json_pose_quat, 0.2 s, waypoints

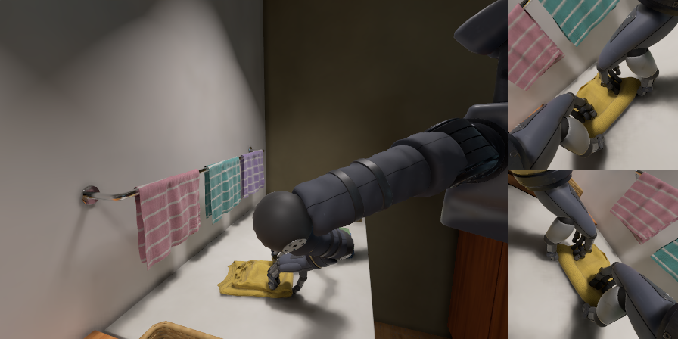R 479 272 19, 8 20 -98, 20 96 21, 37, tips 15 24 123, 21 75 125, 4 77 125, -13 76 122, -28 78 110. L 398 340 19, 19 11 -98, -82 -53 -22, 37, tips 16 -24 123, 21 -75 125, 4 -77 125, -13 -76 121, -28 -78 109. Base. Camera -143 765 492, 84 -51 -18, -52 -85 -3
{"right": {"position": [0.479, 0.272, 0.019], "rotation": [0.031, 0.102, 0.989, 0.104], "gripper": 0.037, "thumb": [0.015, 0.024, 0.123], "index": [0.021, 0.075, 0.125], "middle": [0.004, 0.077, 0.125], "ring": [-0.013, 0.076, 0.122], "little": [-0.028, 0.078, 0.110]}, "left": {"position": [0.398, 0.340, 0.019], "rotation": [0.095, -0.872, 0.477, -0.056], "gripper": 0.037, "thumb": [0.016, -0.024, 0.123], "index": [0.021, -0.075, 0.125], "middle": [0.004, -0.077, 0.125], "ring": [-0.013, -0.076, 0.121], "little": [-0.028, -0.078, 0.109]}, "base": [0.000, 0.000, 0.000]}

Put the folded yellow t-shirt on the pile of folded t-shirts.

{"right": {"position": [0.478, 0.271, 0.020], "rotation": [0.031, 0.102, 0.989, 0.105], "gripper": 0.042, "thumb": [0.015, 0.018, 0.125], "index": [0.021, 0.075, 0.126], "middle": [0.004, 0.075, 0.126], "little": [-0.028, 0.077, 0.109]}, "left": {"rotation": [0.096, -0.872, 0.477, -0.057], "gripper": 0.043, "thumb": [0.015, -0.018, 0.125], "index": [0.021, -0.075, 0.126], "middle": [0.004, -0.075, 0.126], "ring": [-0.013, -0.076, 0.122]}, "base": [0.000, 0.000, -0.001]}
